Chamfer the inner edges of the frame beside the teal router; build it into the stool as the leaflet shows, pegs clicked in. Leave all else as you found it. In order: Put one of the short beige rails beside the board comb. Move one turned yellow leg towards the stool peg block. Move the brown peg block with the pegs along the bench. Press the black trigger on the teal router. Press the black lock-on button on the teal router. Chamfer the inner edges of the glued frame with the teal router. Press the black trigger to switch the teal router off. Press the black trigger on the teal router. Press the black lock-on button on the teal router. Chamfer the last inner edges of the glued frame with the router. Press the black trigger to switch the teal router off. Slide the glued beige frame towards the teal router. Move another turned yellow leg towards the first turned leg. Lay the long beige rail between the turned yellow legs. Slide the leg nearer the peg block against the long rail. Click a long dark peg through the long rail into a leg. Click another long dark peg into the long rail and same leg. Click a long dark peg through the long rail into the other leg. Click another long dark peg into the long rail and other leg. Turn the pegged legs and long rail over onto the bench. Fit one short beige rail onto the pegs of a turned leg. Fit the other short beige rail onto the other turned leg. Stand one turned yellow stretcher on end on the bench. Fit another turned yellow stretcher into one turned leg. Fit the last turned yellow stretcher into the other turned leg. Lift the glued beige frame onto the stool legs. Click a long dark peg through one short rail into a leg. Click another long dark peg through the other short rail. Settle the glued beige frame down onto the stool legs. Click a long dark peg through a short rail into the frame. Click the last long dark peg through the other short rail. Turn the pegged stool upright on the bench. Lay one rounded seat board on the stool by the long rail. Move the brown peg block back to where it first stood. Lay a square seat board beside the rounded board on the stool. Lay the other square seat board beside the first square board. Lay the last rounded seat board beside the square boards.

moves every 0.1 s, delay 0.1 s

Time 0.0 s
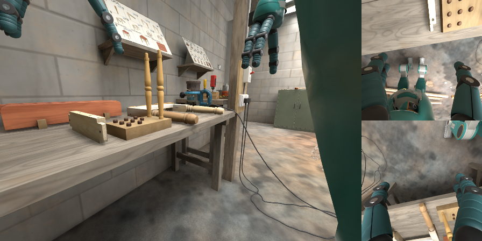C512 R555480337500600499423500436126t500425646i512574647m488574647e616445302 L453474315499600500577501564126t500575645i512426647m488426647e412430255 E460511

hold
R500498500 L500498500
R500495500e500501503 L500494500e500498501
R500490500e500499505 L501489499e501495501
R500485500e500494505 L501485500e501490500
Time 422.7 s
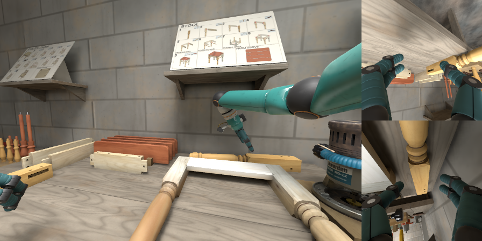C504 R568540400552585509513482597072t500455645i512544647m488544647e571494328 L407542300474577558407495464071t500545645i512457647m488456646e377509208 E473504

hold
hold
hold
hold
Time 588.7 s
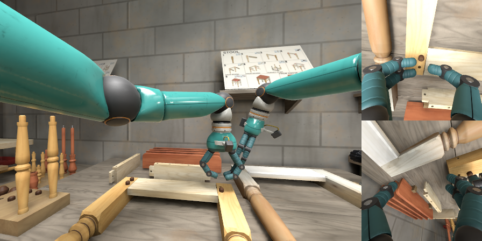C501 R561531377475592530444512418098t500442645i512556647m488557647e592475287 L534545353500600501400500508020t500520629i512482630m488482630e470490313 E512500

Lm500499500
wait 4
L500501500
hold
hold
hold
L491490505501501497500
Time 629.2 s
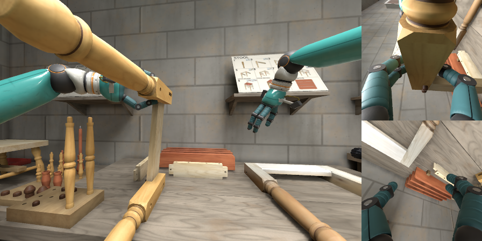C500 R583502384483587547415511449098t500442645i512556647m488557647e606461283 L478475355594504535495600502045t500533645i512470647m488470647e391515282 E508500

L496500501499500498500e498501497
hold
L501499499
hold
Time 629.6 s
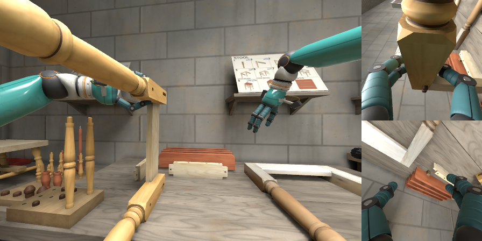C500 R583502384483587547415511449098t500442645i512556647m488557647e606461283 L474476356594500535500600501045t500533645i512470647m488470647e391517280 E508500

hold
L501499499
L502499499
hold
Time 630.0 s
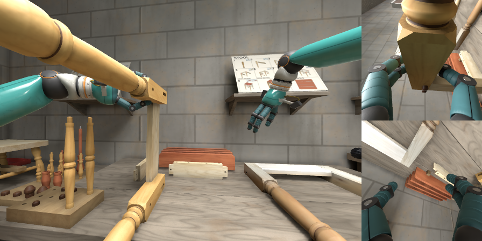C500 R583502384484587547415511449098t500442645i512556647m488557647e606461283 L475476356594500535500600501045t500533645i512470647m488470647e391517280 E508500

hold
hold
R489500498501502504500t500508500i500493500m500493500 L501502500498500500500
R477500497501503508500i500491500m500490500 L501504501
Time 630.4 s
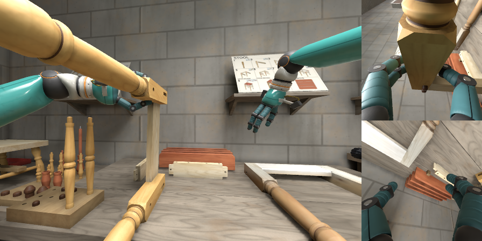C500 R582502383483587547414511449097t500442645i512556647m488557647e606461283 L475476356594500535500600501045t500533645i512470647m488470647e391517280 E508500

R464499495501505512500t500506500i500496500m500496500 L501503501
R453498493502506516500i500496500m500496500
R450497490502507518500e506503497
R450494488501507519500t500501500m500497500e506503496 L501501499
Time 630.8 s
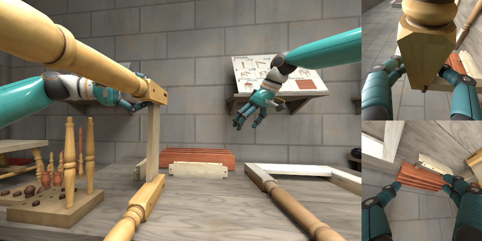C500 R564502381470581551410494457083t500449645i512549647m488549647e608463282 L475477356594500535499600501045t500532645i512470647m488469647e391517280 E508500

R450492485501506519500t500503500e506504496
R451492483500505520500t500505501i500496500m500496500e506505496 L500500499
R453489481499505521500t500502500i500499500m500499500e505505497
R455490478498505521500t500504500i500496500m500496500e505506497
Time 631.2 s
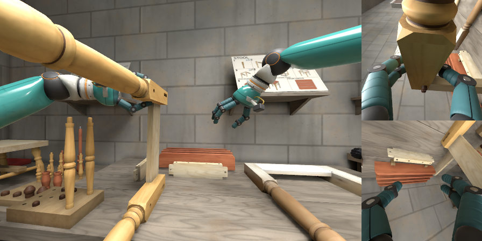C500 R542497374452569555412467465077t500452646i512546647m488546647e610464280 L475477356594500535499600501045t500532645i512470647m488469647e391517280 E508500

R456489476497504521500t500499500i500501500m500501500e505504496
R457488473497503522500t500499500 L500499499
R458487471496503523500
R460487469494503524500
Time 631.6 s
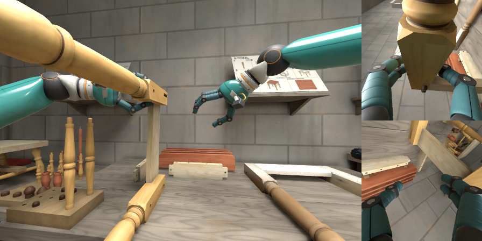C500 R522492363435553555426439472077t500452646i512546647m488546647e612467279 L475477356594500535499600501045t500532645i512470647m488469647e391517280 E508500

R462486468493502525500
R465486467493502526500 L500498499
R469485467492501526500 Li500524492m500526492
R471486467491500526500
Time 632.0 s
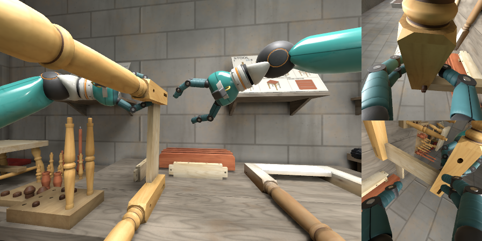C500 R506485349421531553454413482077t500452646i512546647m488546647e614472277 L475477356594500535499600501045t500532645i512470647m488469647e391517280 E508500

R475486468490500526500
R479486470490500525500 L500498499
R486488478492501521500
R491490484494500516500
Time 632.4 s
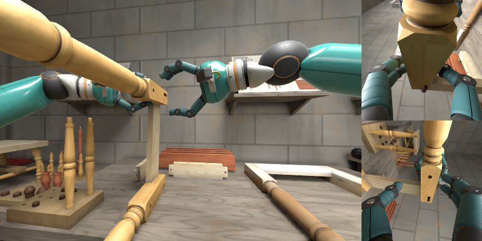C500 R495479335413507550489401495078t500452646i512546647m488546647e612492276 L475477356594500535499600501045t500533645i512470646m488470647e391517280 E508500

R495495491497500509500
R498499497499500503500
R500500500
hold
